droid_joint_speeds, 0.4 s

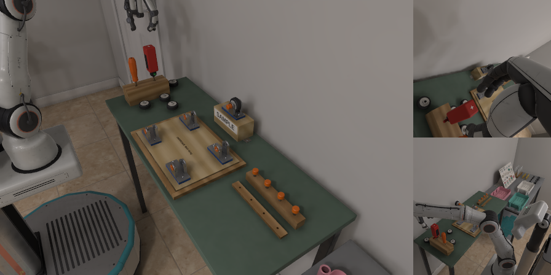R joints -33 18 67 -88 126 37, 595 156 299, -7 -17 -98, 52 -85 11, 72, tips 21 20 177, 34 113 178, 9 114 178, -14 57 94, -30 55 85. Torso joints 356. Base. Camera 202 -1008 665, 39 68 -62, 85 -52 -3

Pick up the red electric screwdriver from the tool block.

[0.19, 0.16, -0.27, -0.25, 0.62, 0.20, 0.49, 0.000, -0.003, 0.000, 0.000, -0.003, 0.000, 0.000, -0.002, 0.000, 0.000, 0.003, -0.001, -0.001, 0.002, 0.002, 0.000, 0.000, 0.000, 0.000]
